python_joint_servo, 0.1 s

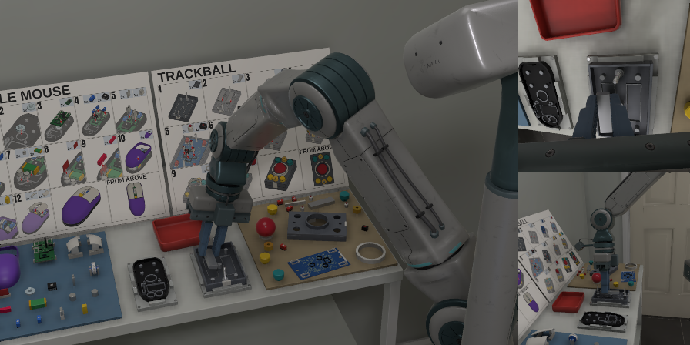R joints -26 34 -23 102 38 48 0, 573 138 868, 4 26 -97, -33 -91 -26, 15. Torso joints 452. Camera -543 784 1857, 70 -47 -54, -57 -82 -2
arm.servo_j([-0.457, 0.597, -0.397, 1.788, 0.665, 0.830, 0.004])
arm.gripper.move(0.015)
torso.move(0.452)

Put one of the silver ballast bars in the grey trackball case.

arm.servo_j([-0.448, 0.609, -0.389, 1.791, 0.674, 0.817, -0.009])
arm.gripper.move(0.000)
